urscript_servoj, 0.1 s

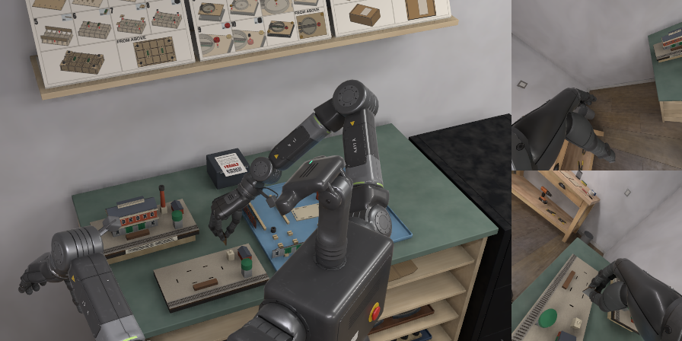R joints -38 137 17 122 -11 7 114, 409 -176 159, 8 10 -99, 55 83 13, 0, tips 15 40 124, 24 53 125, 6 53 125, -10 40 58, -20 38 54. L joints 7 118 24 103 111 -76 23, 382 396 438, 0 0 -100, -100 0 0, 96, tips 15 12 123, 21 -106 124, 4 -106 125, -13 -107 122, -28 -104 102. Torso joints 340. Base. Camera -453 952 1454, 45 -66 -60, -82 -57 1
servoj([-0.6548, 2.3829, 0.2912, 2.1280, -0.1976, 0.1225, 1.9946]) # right
rq_move(255) # right
set_thumb([0.015, 0.040, 0.124]) # right
set_index([0.024, 0.053, 0.125]) # right
set_middle([0.006, 0.053, 0.125]) # right
set_ring([-0.010, 0.040, 0.058]) # right
set_little([-0.020, 0.038, 0.054]) # right
servoj([0.1166, 2.0552, 0.4189, 1.7961, 1.9455, -1.3235, 0.4074]) # left
rq_move(0) # left
set_thumb([0.015, 0.012, 0.123]) # left
set_index([0.021, -0.106, 0.124]) # left
set_middle([0.004, -0.106, 0.125]) # left
set_ring([-0.013, -0.107, 0.122]) # left
set_little([-0.028, -0.104, 0.102]) # left
set_torso([0.340])
set_base([0.000, 0.000, 0.0000])

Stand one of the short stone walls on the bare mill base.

servoj([-0.5976, 2.4091, 0.2592, 2.1407, -0.0173, 0.1352, 1.8424]) # right
set_thumb([0.016, 0.051, 0.120]) # right
set_index([0.023, 0.048, 0.123]) # right
set_middle([0.006, 0.048, 0.122]) # right
set_ring([-0.010, 0.041, 0.057]) # right
servoj([0.1302, 2.0681, 0.4307, 1.7756, 1.9641, -1.3415, 0.3954]) # left
set_torso([0.323])
